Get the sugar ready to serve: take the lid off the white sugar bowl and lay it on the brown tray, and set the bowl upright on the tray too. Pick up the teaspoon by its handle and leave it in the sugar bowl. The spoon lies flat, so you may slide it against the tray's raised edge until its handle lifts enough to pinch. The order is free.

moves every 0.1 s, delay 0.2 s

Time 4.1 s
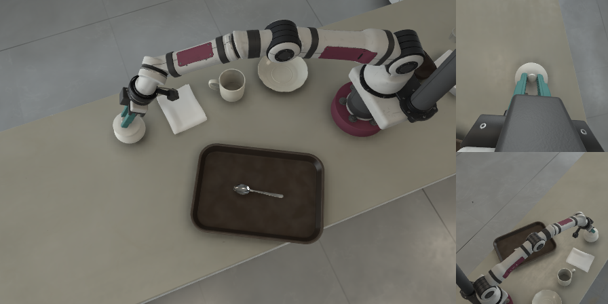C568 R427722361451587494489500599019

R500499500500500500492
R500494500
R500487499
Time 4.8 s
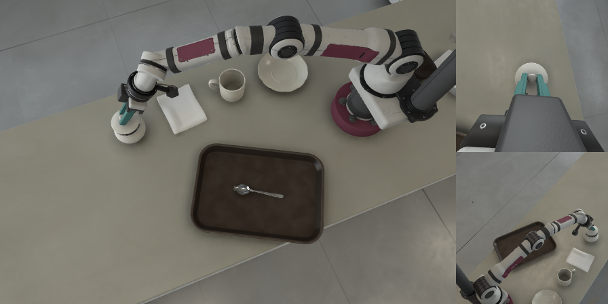C568 R428715360450587494489500599018

hold
hold
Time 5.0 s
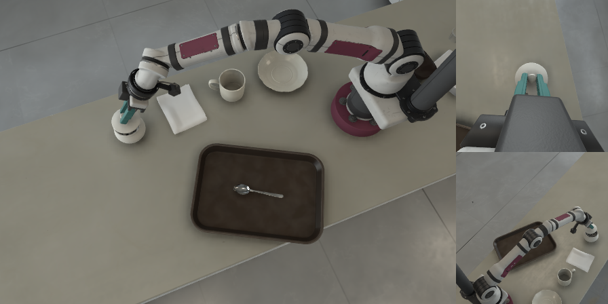C568 R430711358450587495489500599018

R500500500
hold
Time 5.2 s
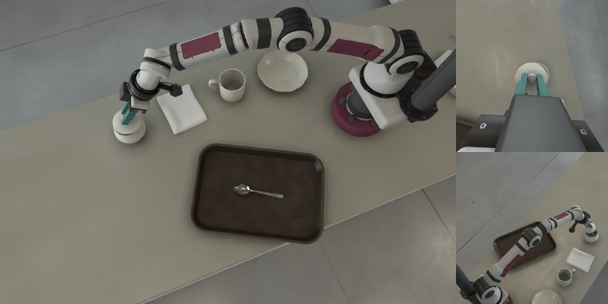C568 R431711358451587495489500599018

R501499499
R504500496
R510502492500501500500
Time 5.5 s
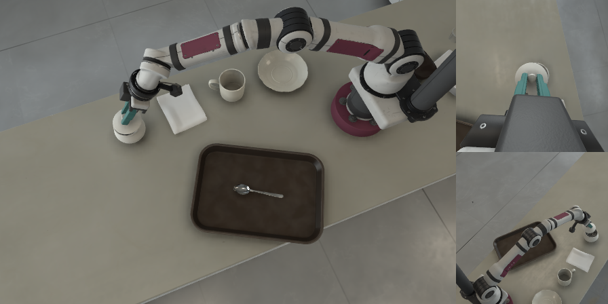C568 R431711358451587494489500599018

R520504484500502500500
R529505475500503500500
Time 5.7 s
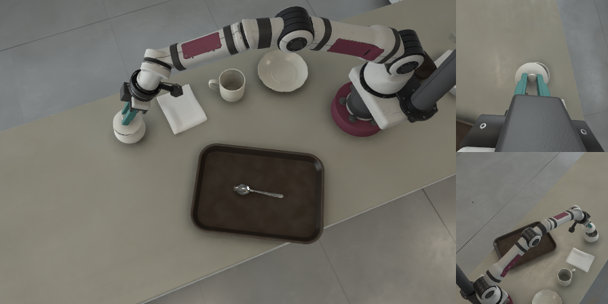C568 R432711357450587495489500599018

R535506470500503499500
R538506468500504499500
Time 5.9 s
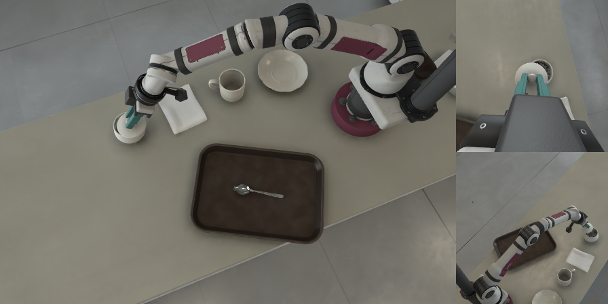C568 R437712353450586496491500600018

R540507467500504499500
R540507466500504499500
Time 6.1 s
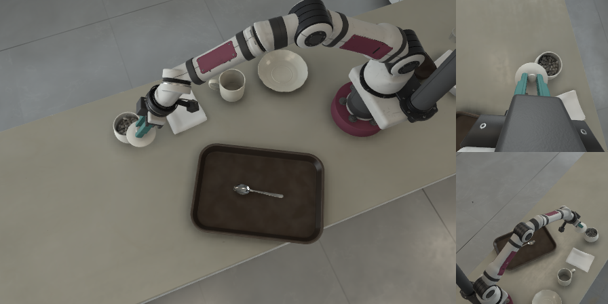C568 R442713348449586496493500600018

R540507466500504499500
R540507466500504499500
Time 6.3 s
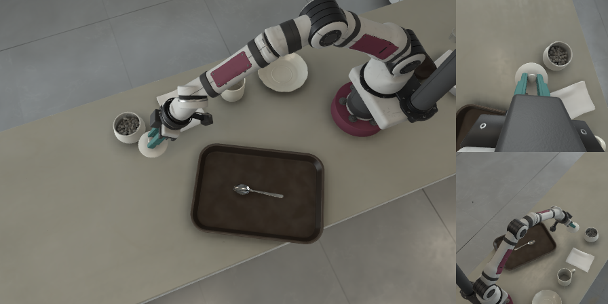C568 R451714341449586498496500600018

R540508466500504499500
R540508466500504499500
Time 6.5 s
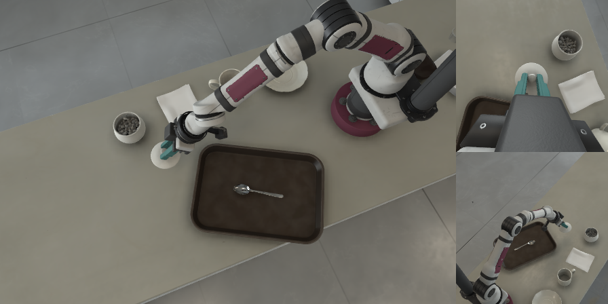C568 R462716332449586500500500600018

R539507466500504499500
R538508467500504499500
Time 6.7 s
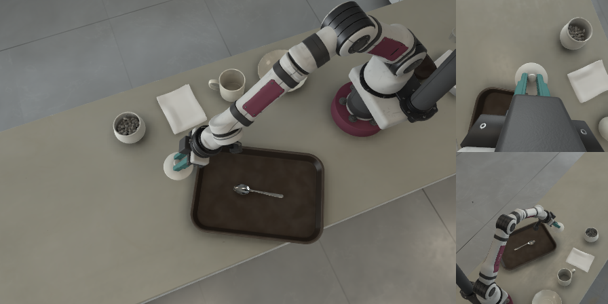C568 R470717325449586502503500600018

R534511471500503499500
R529515476499503499500
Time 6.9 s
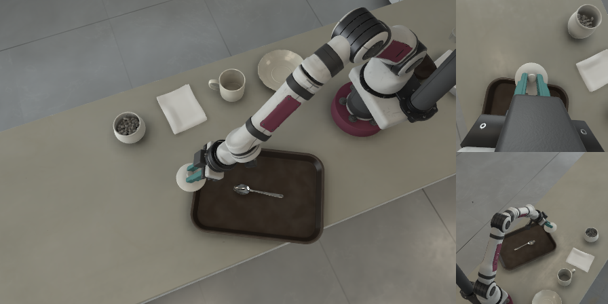C568 R477719319449586503505500600018

R520522483
R511528490500501500500
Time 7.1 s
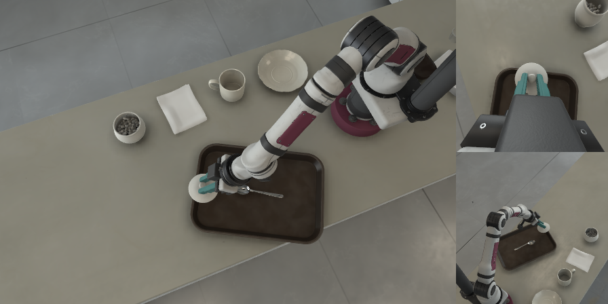C568 R486721312450586504508500600018

R505525496
R502519499
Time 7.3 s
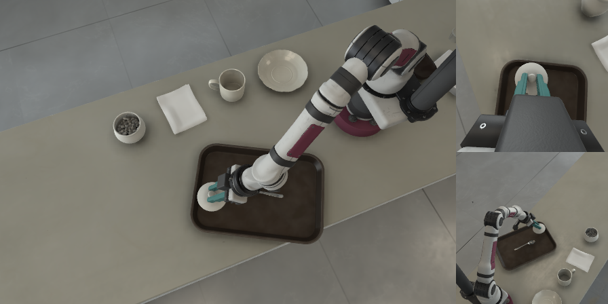C568 R489727309450587505509500600018

R500514500
R500511500500500500514
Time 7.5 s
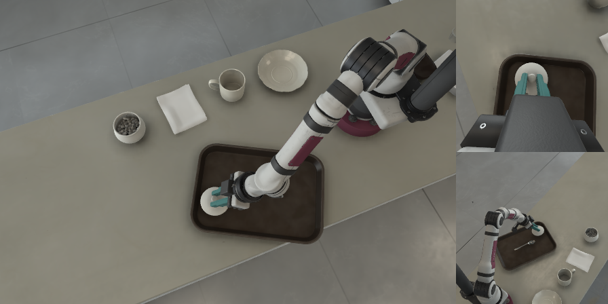C568 R490731308450586505510500600018

hold
R500501500
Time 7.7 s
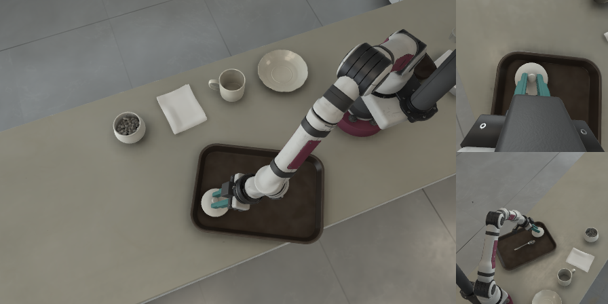C568 R490735308450586505509500600018

hold
hold
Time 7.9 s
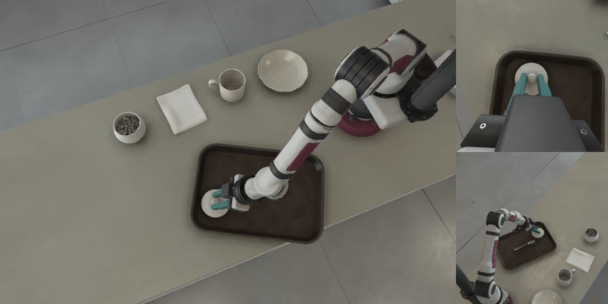C568 R490735308450586505509500600030

hold
R500494500
R499485501
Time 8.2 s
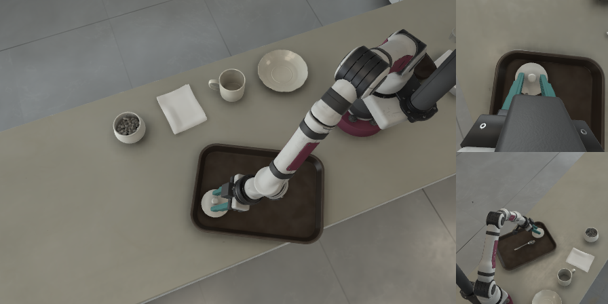C568 R490735308450586505509500600032

R494473505
R487466510499499500500
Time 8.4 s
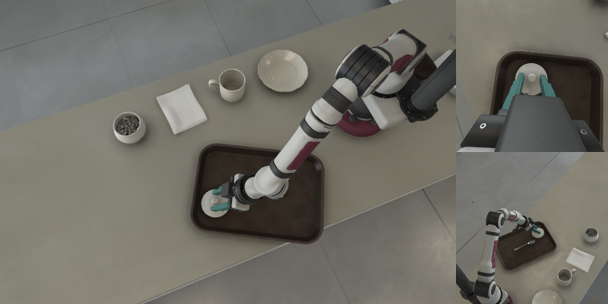C568 R490734308450586505509500600032

R476472520498497500500
R465484529498496500500
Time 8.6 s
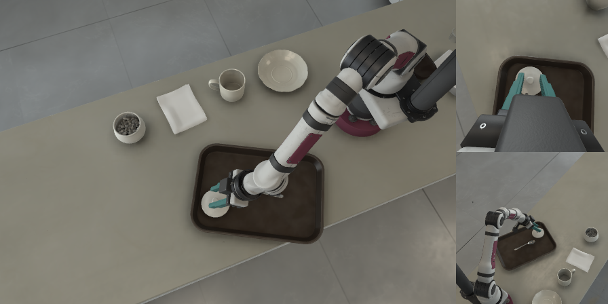C568 R487725310450586504509501600032

R459491534498496500500
R458494535498496500500
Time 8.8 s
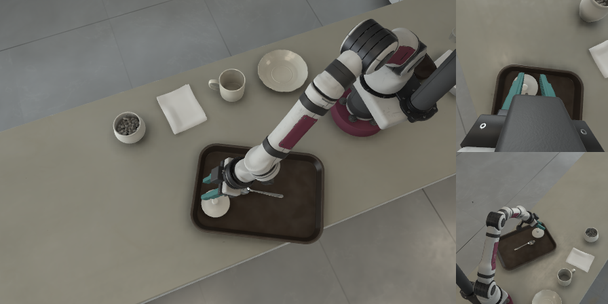C568 R480721316450587501505502600032

R457496535498496500500
R457496535497496501500
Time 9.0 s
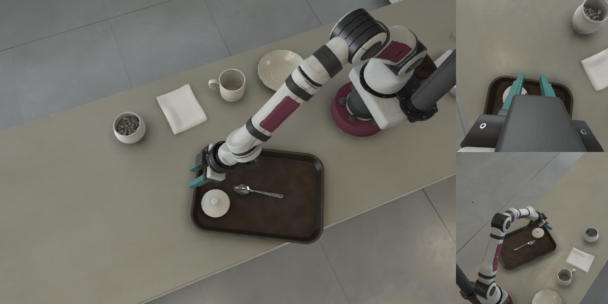C568 R473720322451587498503504600032

R457496535497495501500
R457495535498495501500
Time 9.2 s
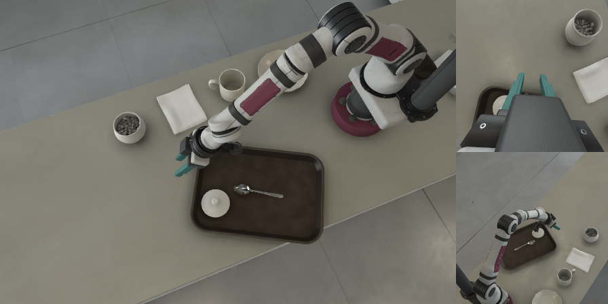C568 R462719331451587494499506600032

R458496535498496501500
R458497535497496501500
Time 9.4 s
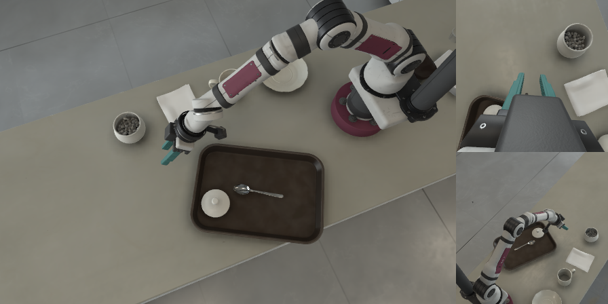C568 R453718338451587491495508600032

R460500532497496501500
R464503527498497501500
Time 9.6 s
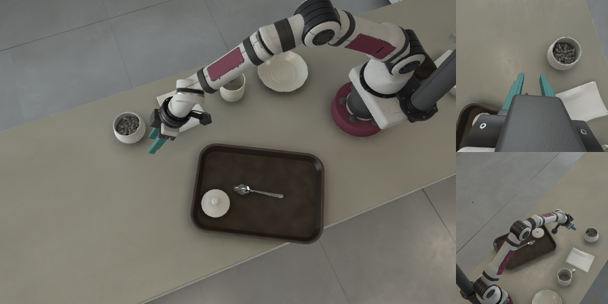C568 R444717346452587487492510599032

R475508517499498501500
R487512506
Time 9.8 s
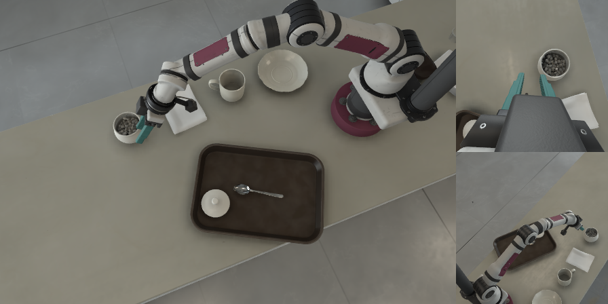C568 R438718350452586485490512599032

R495509500
hold
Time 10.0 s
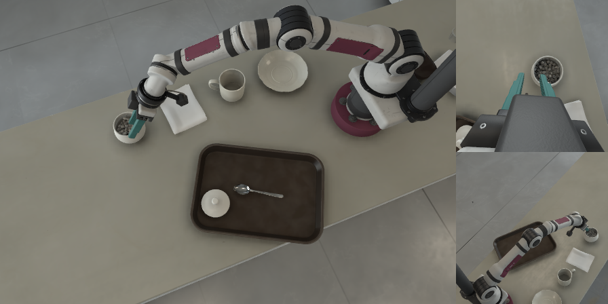C568 R433720353452586484489512599032

hold
R500500500
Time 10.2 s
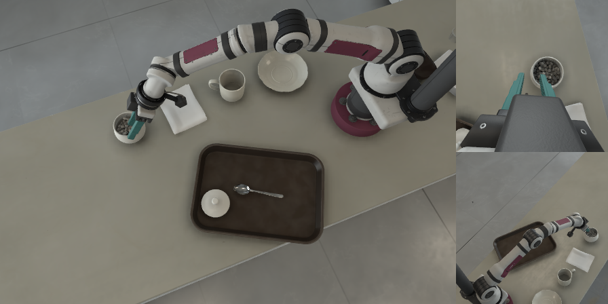C568 R433721353452586484489512599032

R500501500
R498503499
R496507499
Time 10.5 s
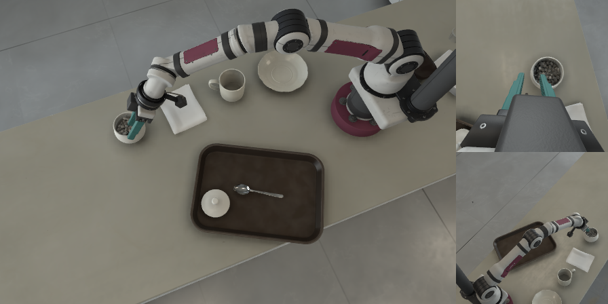C568 R433721353451586484489512599032

R493512498
R492515497
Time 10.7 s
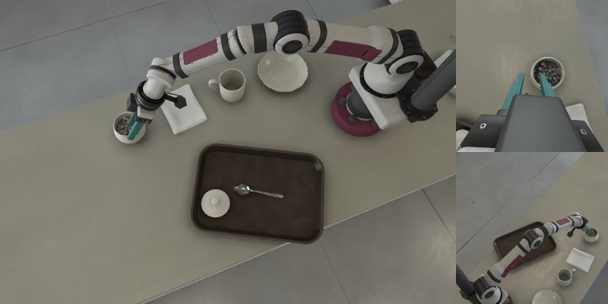C568 R432722353451586484489512599032

R491516497
R491516497
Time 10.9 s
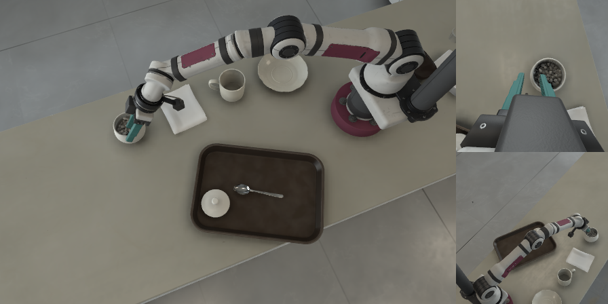C568 R430725352452586484489512599032

R493513498
R495509498
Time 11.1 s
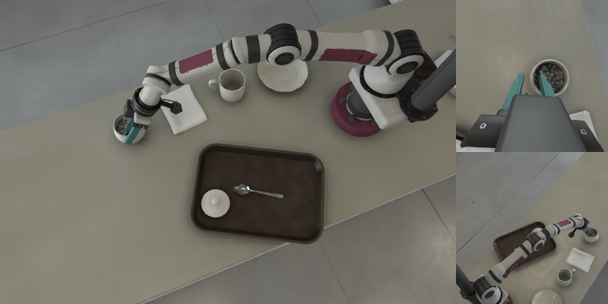C568 R428729352452586484489512599032

R497505499
hold
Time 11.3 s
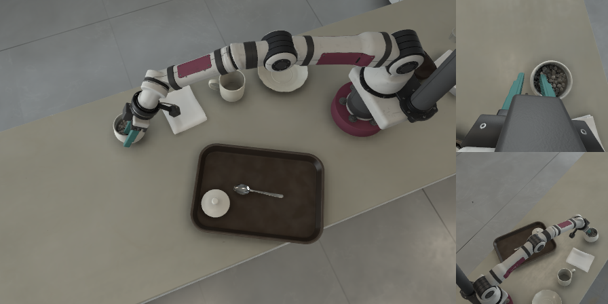C568 R427731351452586484489512599032

hold
R499499500500500500468
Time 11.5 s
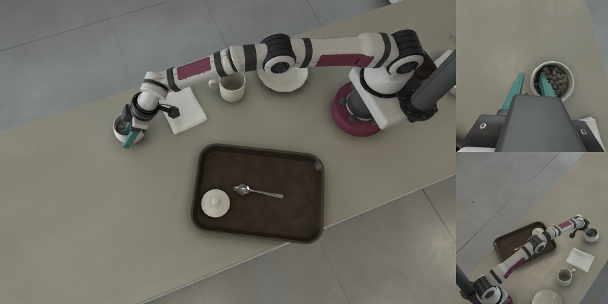C568 R427732351452586484489512599032

hold
hold
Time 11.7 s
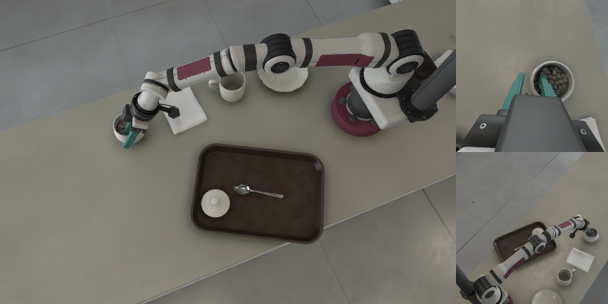C568 R427732351452586484489512599032

hold
hold
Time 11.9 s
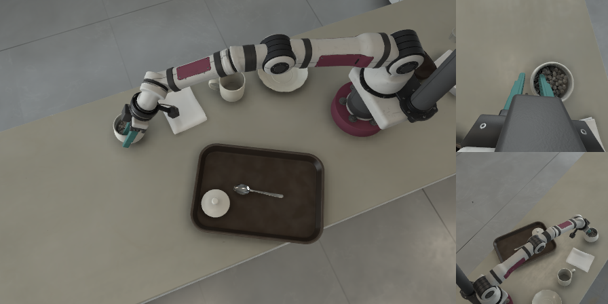C568 R427732351452586484489512599014

hold
R500499500
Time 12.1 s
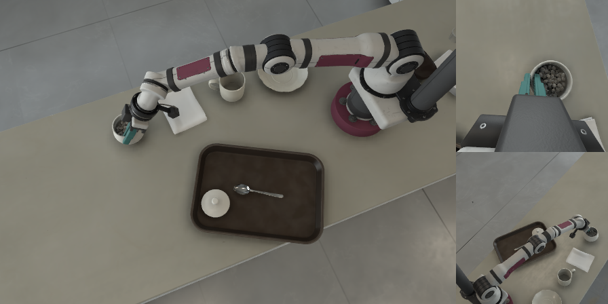C568 R427732351452586484489512599007

R500493500
R500486500
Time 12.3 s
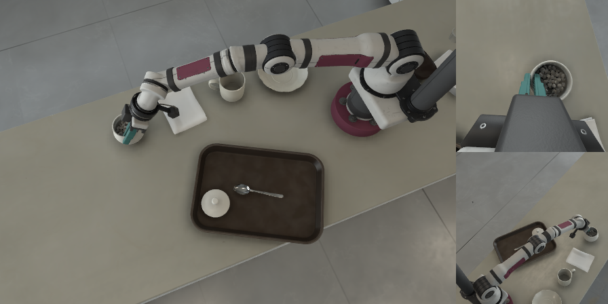C568 R427732351452586484489512599007

R502476500
R505471499
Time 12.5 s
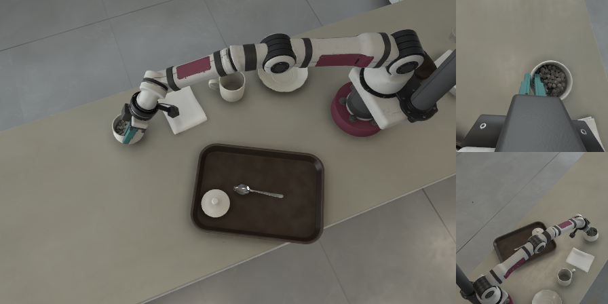C568 R427729351452586484489513599007

R508476497
R509484496
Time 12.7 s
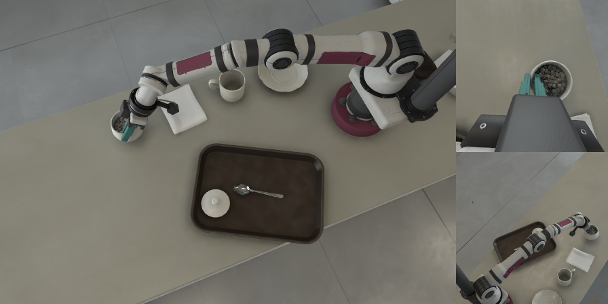C568 R427725351452586484489513599007

R506492497
hold
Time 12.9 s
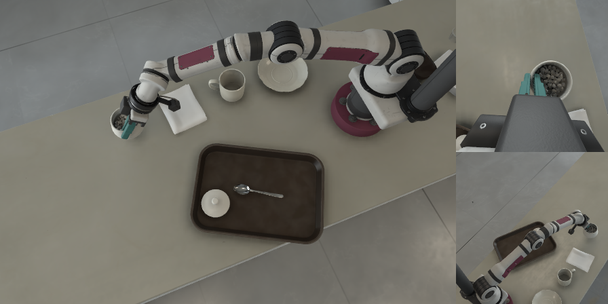C568 R429720350451586484489512599007

hold
hold
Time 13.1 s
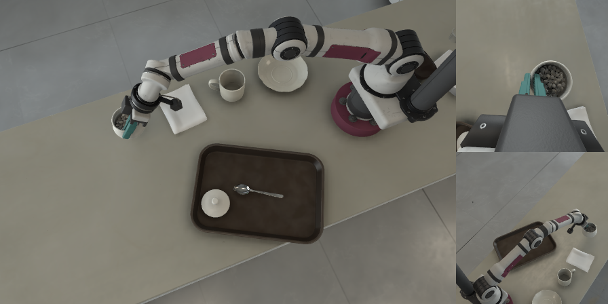C568 R430719350452586484489513599007

hold
hold
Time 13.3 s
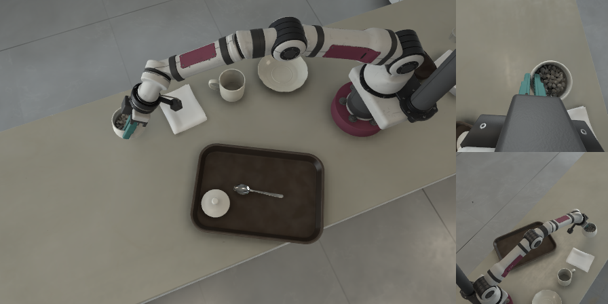C568 R430719350452586484489513599007

R506499498501502501500
R513499495501504501500
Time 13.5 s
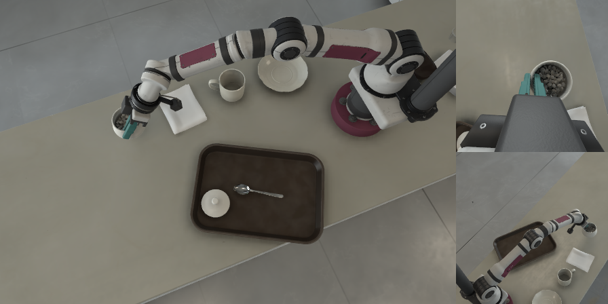C568 R430719350452586484489513599007

R525499490500508500500
R536498486500511499500
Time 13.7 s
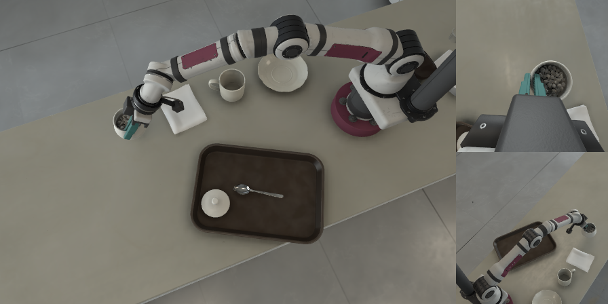C568 R433719349450585485492512599007

R544498483500513499500
R548499481501515499500
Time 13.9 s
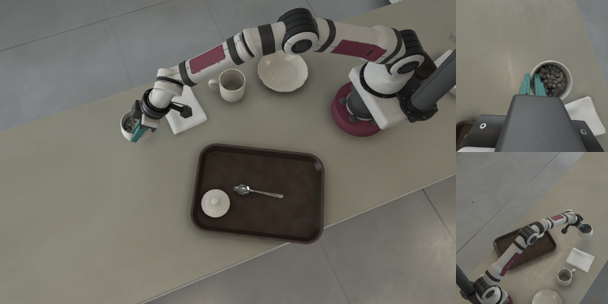C568 R440719346449585489500512599007

R550500480501516499500
R550499480500516499500
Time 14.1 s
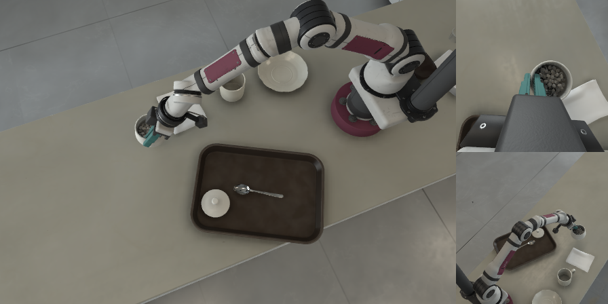C568 R450719342448585495511512599007

R550499481500516499500
R550500481500515499500
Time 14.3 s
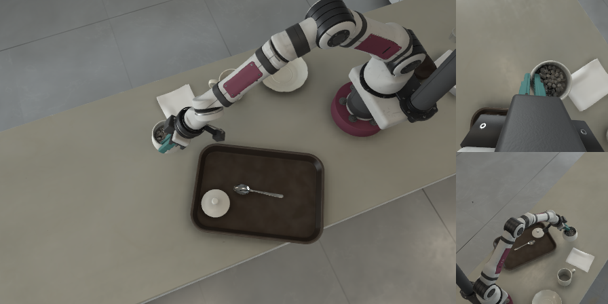C568 R458719339448585500519512597007

R547501482500515499500
R543503483501514499500
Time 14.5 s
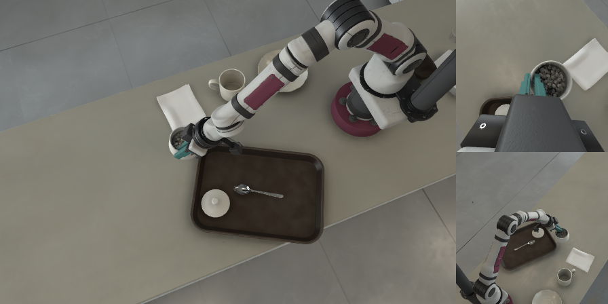C568 R472718334448585506533513594007

R534512487501511499500
R524520491500507499500
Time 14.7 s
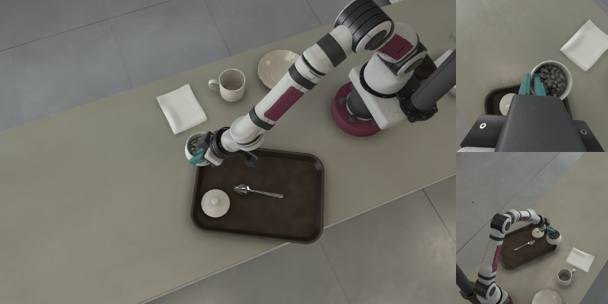C568 R481719330450586512543512590007

R512522495500504500500
R504519499
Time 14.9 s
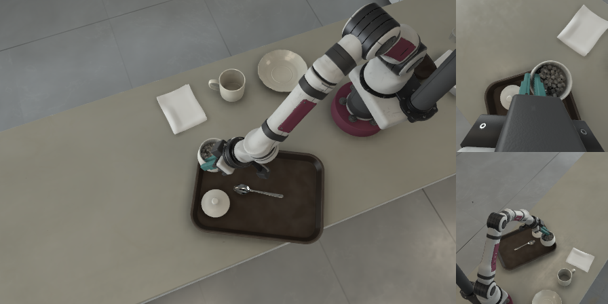C568 R485722329451586514547512587007

R501515500
R501511500500500499521
